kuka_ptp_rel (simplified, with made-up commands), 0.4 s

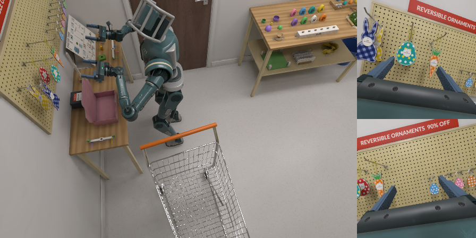R joints 52 43 -50 135 -26 -72 67, 508 -168 1312, 94 0 34, 0 -100 0, 110. L joints 72 51 -72 136 -23 -79 83, 505 168 1310, 94 0 34, 0 -100 0, 110. Torso joints 472. Base. Camera -11 1224 2412, -2 -49 -87, -99 11 -4

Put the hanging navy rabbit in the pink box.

R: PTP_REL {A1 -0.11, A2 0.24, A3 0.13, A4 0.19, A5 0.04, A6 0.02, A7 0.12}
L: PTP_REL {A1 0.08, A2 -0.21, A3 -0.02, A4 0.10, A5 0.01, A6 -0.24, A7 -0.21}
SET_base({forward 19.0, left 52.1, turn_left 2.83})
